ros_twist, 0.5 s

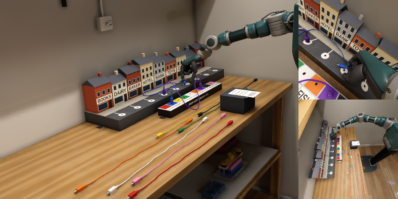R 735 -243 71, 4 23 -97, 97 21 9, 13, tips 15 27 125, 15 67 126, 6 43 75, -10 40 66, -21 39 60. Base. Camera -220 1153 550, 62 -71 -32, -77 -64 -8

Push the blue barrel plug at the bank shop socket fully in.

twist: {linear: {x: 0.003, y: -0.008, z: -0.006}, angular: {x: 0.48, y: 0.21, z: -0.30}}
gripper: {position: 0.012}
thumb: {thumb_x: 0.000, thumb_y: 0.000, thumb_z: 0.000}
index: {index_x: 0.000, index_y: 0.000, index_z: 0.000}
middle: {middle_x: 0.000, middle_y: 0.000, middle_z: 0.000}
ring: {ring_x: 0.000, ring_y: 0.000, ring_z: 0.000}
little: {little_x: 0.000, little_y: 0.000, little_z: 0.000}
cmd_vel: {linear: {x: 0.000, y: 0.000}, angular: {z: 0.000}}
